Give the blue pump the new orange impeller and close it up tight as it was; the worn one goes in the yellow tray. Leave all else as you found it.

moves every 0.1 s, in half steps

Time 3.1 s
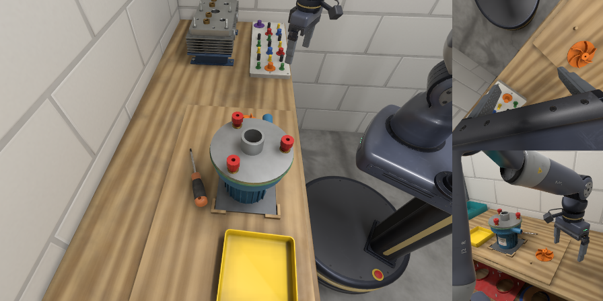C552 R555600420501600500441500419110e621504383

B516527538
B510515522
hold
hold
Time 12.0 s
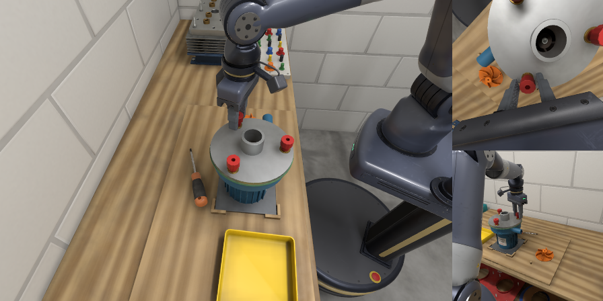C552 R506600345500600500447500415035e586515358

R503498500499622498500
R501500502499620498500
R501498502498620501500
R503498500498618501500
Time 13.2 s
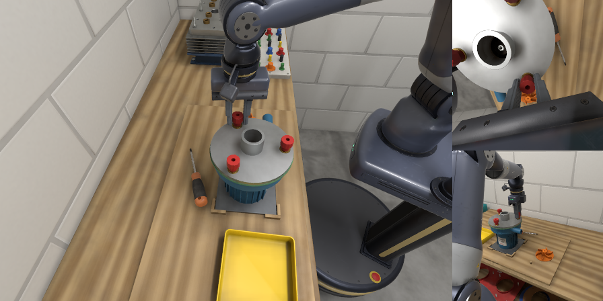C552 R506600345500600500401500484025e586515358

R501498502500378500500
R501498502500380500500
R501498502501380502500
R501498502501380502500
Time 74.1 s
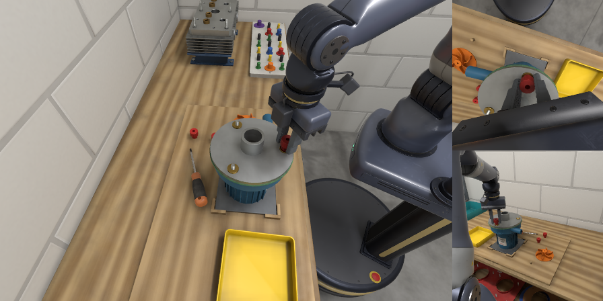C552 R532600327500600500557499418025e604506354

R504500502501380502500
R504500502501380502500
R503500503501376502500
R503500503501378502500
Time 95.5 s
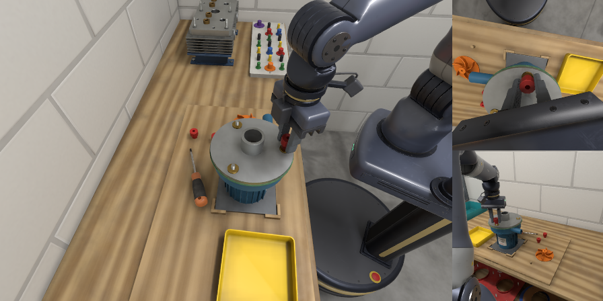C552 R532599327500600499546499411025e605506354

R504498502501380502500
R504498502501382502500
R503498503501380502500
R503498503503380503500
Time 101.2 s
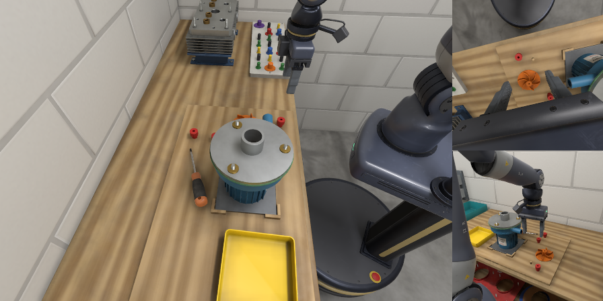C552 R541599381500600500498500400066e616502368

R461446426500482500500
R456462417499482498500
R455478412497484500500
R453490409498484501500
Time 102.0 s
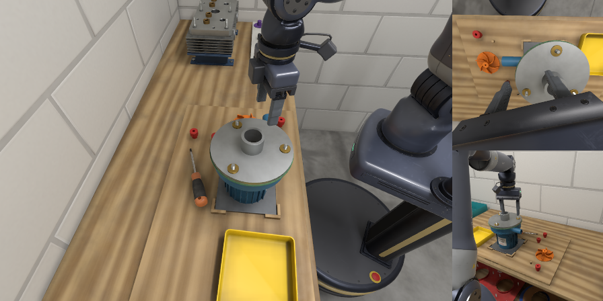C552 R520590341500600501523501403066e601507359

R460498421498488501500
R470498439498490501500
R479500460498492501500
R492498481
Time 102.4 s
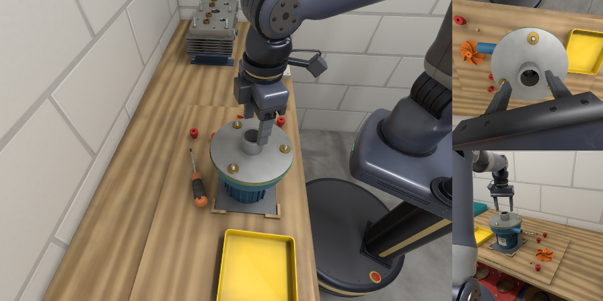C552 R514591329500600500529500404066e593511353

hold
hold
hold
R500524503
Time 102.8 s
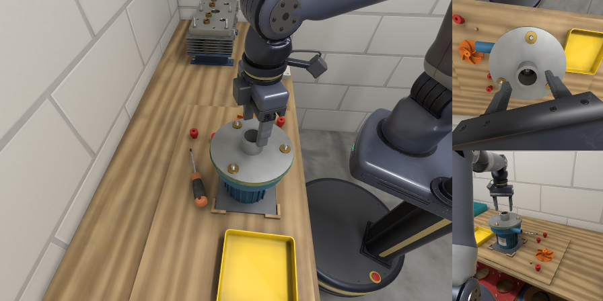C552 R514590328500600500529500404066e593511353

R500548503
R501552502
R501542502
R501522502500500500500
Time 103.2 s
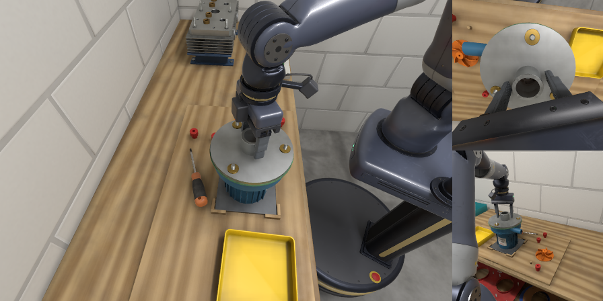C552 R514600328500600500529500404066e590513352

hold
hold
R503498500500500500460
R503500500500500500460
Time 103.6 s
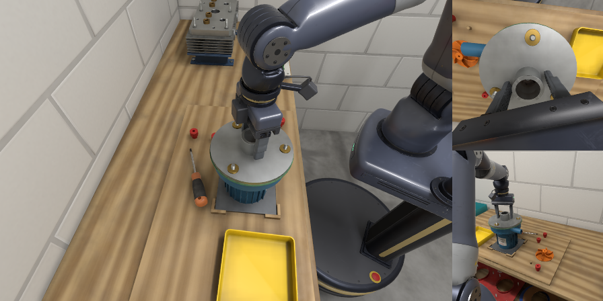C552 R514601329500600500529500404064e590513352

R501500502500500500460
R501498502500500500460
R501498502500500500490
R501498502500500500490
R501498502500500500490
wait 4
R501480502
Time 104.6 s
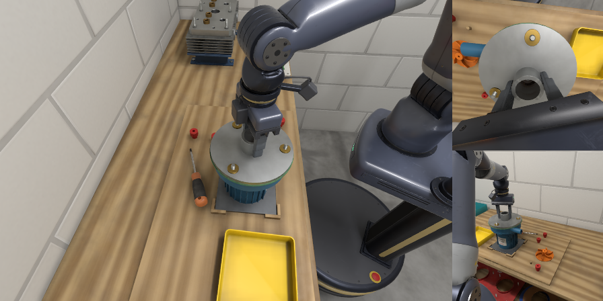C552 R514602328500600500529500404049e590513352

R501462502
R501454502
R503458500
R503472500
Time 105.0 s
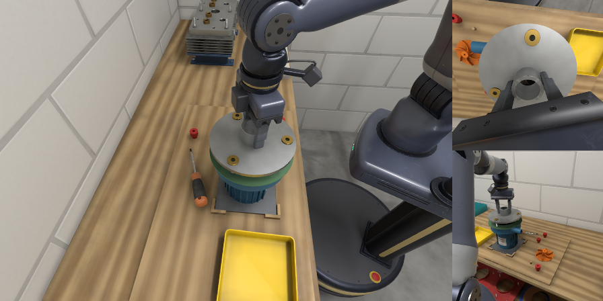C552 R514594329500600500529500404049e592512352

hold
hold
R500484518
R499474540
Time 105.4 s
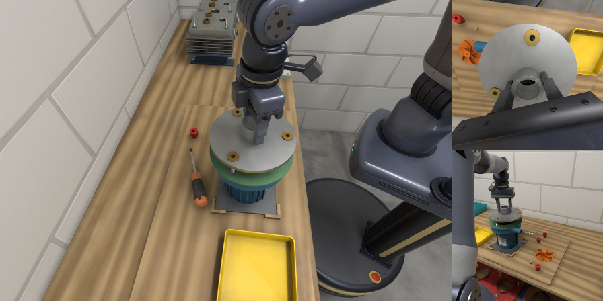C552 R514593330500600500529500404049e592512353

R498476569
R498490591
R496496608
R496496610
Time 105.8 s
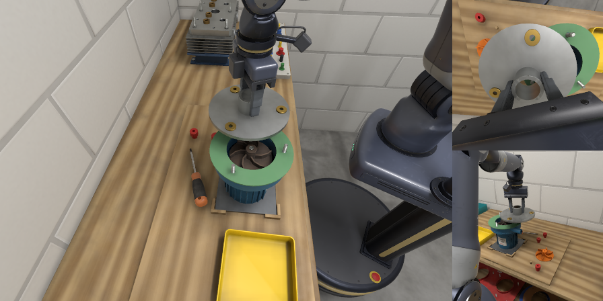C552 R512591351500600500529500404049e594510360

R496494610
R496494608
R496494608
R496496610
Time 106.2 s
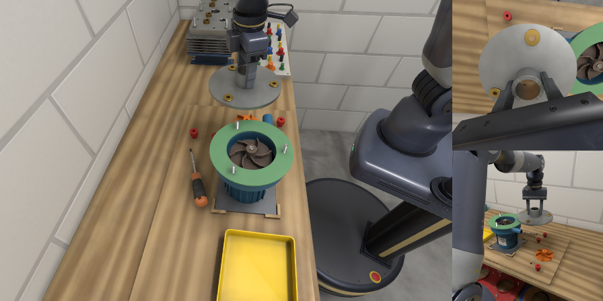C552 R511590374500600500529500404049e593510367

R496496610
R496496610
R496496610
R496498608
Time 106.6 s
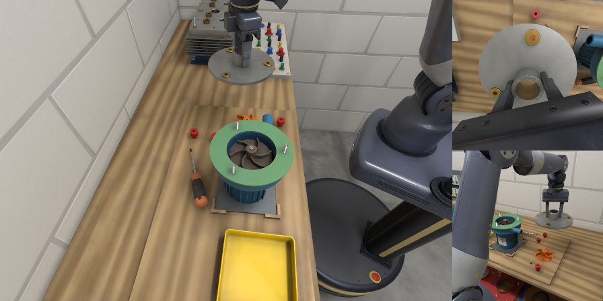C552 R510591398500600500530499404049e590512376

R496506608
R498516603
R497528599
R497540596
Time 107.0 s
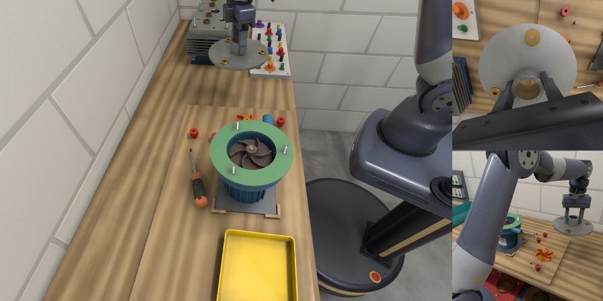C552 R508596420500600499529499404049e585518386

R497558586
R496572574
R498584557
R500592544
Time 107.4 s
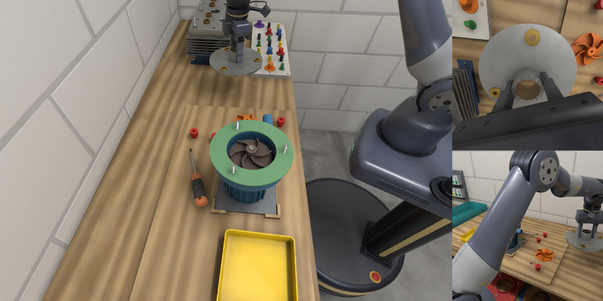C552 R507614435500600499529499404049e578526396

R500596528
R501600517
R501598507
R500590500
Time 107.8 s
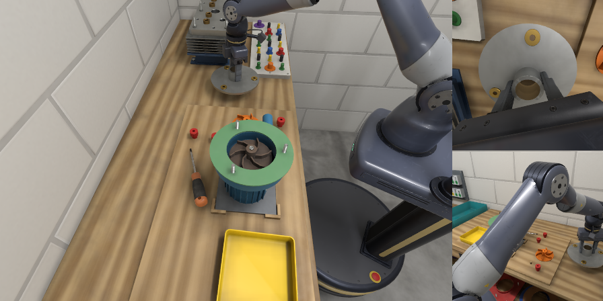C552 R507636439500600500529500404049e572535401

R500570497
R503544497
R502518499
R502502499
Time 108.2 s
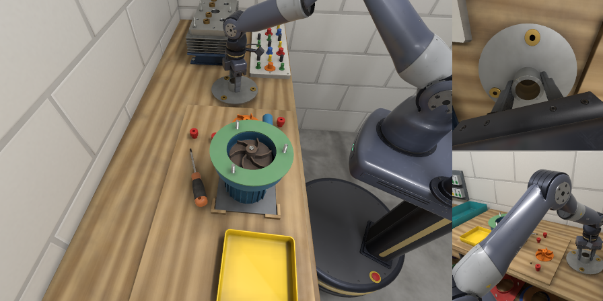C552 R507646439500600500529500404049e569540403

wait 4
R503494497
hold
hold
hold
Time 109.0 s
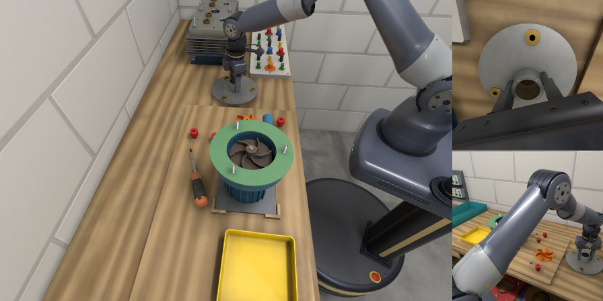C552 R507645438500600500529500404049e569540403

R503496500
R503500500
R503504500
R502506499
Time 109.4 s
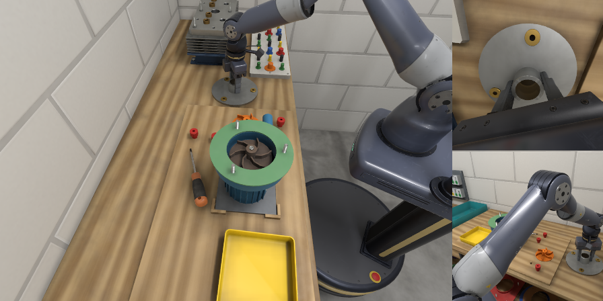C552 R507647438500600500529500404049e569541403

R502506499
R503494500
hold
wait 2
R500494500
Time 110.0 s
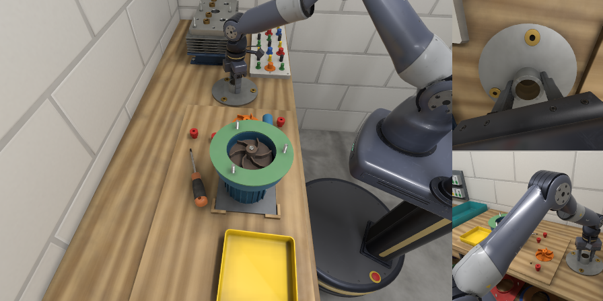C552 R508647438500600500529500404049e569541403

hold
hold
hold
R503498500500500500517
hold
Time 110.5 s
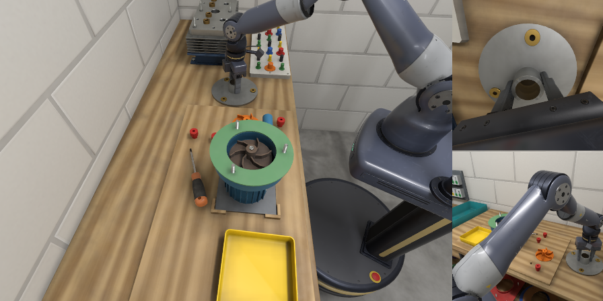C552 R507647438500600500529500404054e569541403

hold
R502500499
R502496499
R502474499
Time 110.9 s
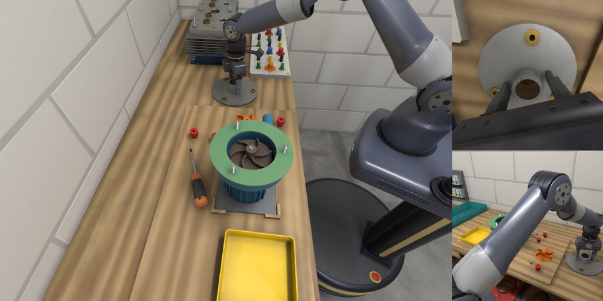C552 R507647438500600500529499404066e569541403

R503448500501504502500
R503422497500518500500
R503402495500536500500
R504390489500552500500
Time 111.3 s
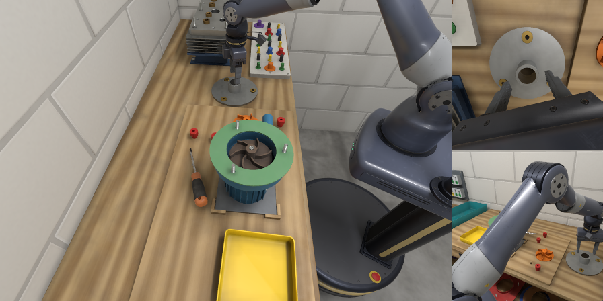C552 R507631438500600500516500401066e573534400

R505394481500562500460
R504394468500570500460
R506398454498574501460
R507410440497576500461
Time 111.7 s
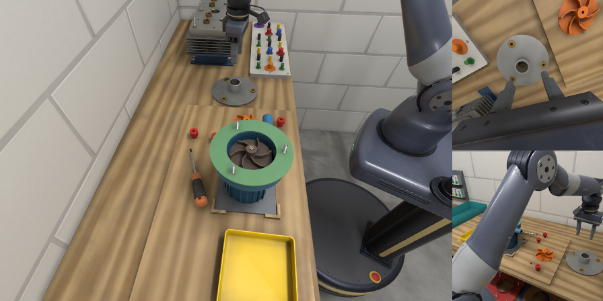C552 R508609431500600500466500406047e580524394

R506420427497580500500
R506432411500580500500
R509446401500576500500
R509462396498572501500
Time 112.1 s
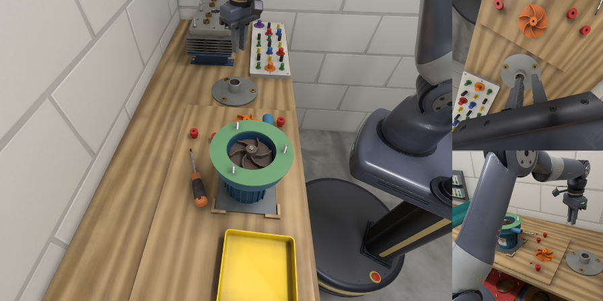C552 R509594413500600500420500440017e586516384

R511474394497568500500
R510484390497566500500
R508492389500562500500
R508496391500558500500
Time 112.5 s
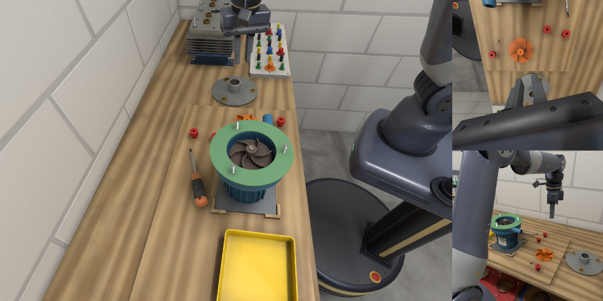C552 R510590390500600500401500484017e591511374

R508498391498556501500
R508500391497556500500
R508498389497558500500
R508498389498558501500
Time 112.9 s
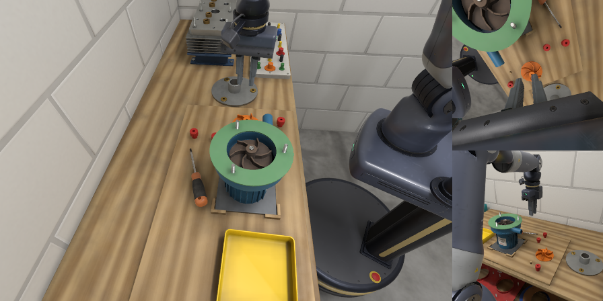C552 R511590365500600500403500526017e594510365

R509498393498556501500
R510498390498558501500
R508500391497558500500
R508506397497556500500
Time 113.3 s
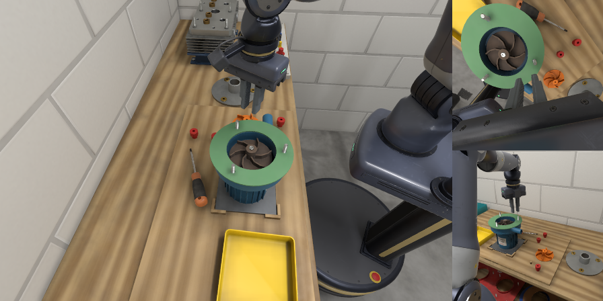C552 R513590342500600500422500563017e594510358

R508514407499556498500
R507524442500544500500
R504532476498528501500
R502522496498514501500
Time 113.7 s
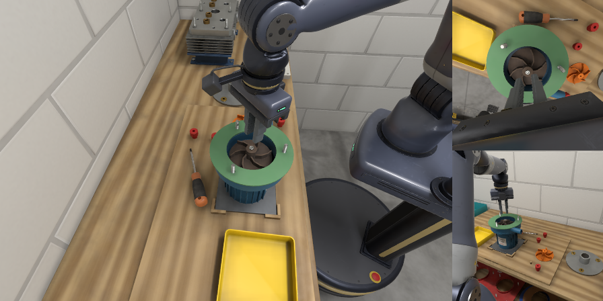C552 R514595328500600500447500585017e592512352

hold
R503500503
hold
R501500502
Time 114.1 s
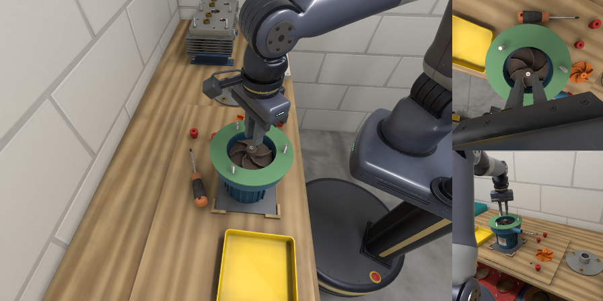C552 R514597328500600500448500586017e591512352

R501514502
R500530503
R501534504
R503528503
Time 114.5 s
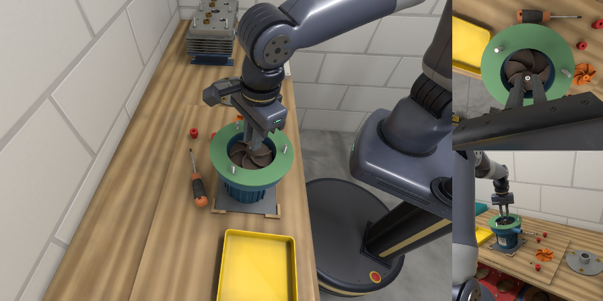C552 R514602328500600500448500585017e590513352

R501518502
R501508502500502500482
hold
hold
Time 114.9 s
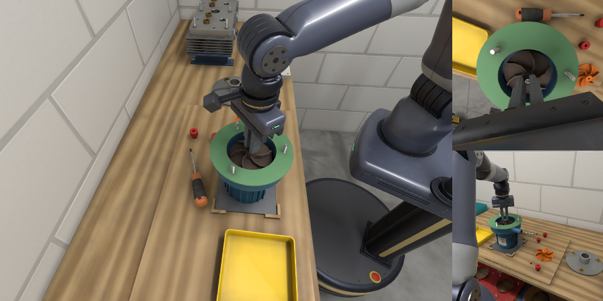C552 R514604328500600500449500586010e589514352

hold
R501500502500492500500
R501500502500450500500
R501500502500406500500
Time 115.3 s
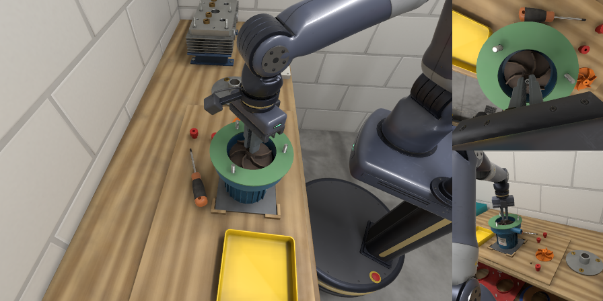C552 R514604328500600500436500577008e589514352

R501498502500386500500
R503498503501378502500
R503498503501380502500
R503498503501382502500
